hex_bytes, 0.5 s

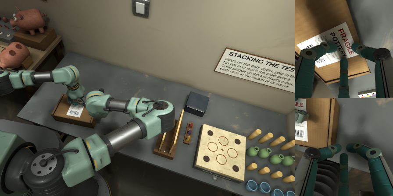R -193 895 473, -11 95 28, 82 24 -52, 13, tips 0 -14 146, 13 7 146, -12 7 146. L -323 943 574, 0 100 0, 8 0 100, 33, tips 0 26 148, 21 -12 147, -21 -12 147. Base. Camera 1034, 5 84 55, 100 -6 0

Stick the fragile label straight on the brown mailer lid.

8398257F47CA7E27FFE9B8008008008008008008008008008A57BC750800800800CAE8007F380480080080080A80C803800800800
